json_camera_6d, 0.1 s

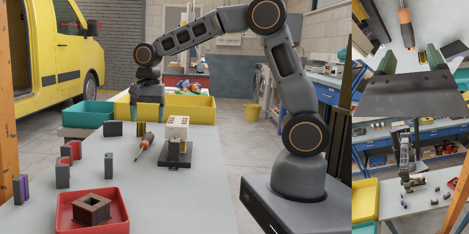R -86 2 947, -3 98 22, -99 -5 9, 72. Base. Camera 298, 4 -97 -22
{"arm": {"position": [-0.086, 0.002, 0.947], "rotation": [-0.095, 0.213, -0.972, -0.995, -0.053, 0.085], "gripper": 0.072}, "base": [0.000, 0.000, 0.000]}

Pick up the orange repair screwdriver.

{"arm": {"position": [-0.087, 0.010, 0.949], "rotation": [-0.095, 0.213, -0.972, -0.995, -0.054, 0.085], "gripper": 0.072}, "base": [0.000, 0.000, 0.000]}
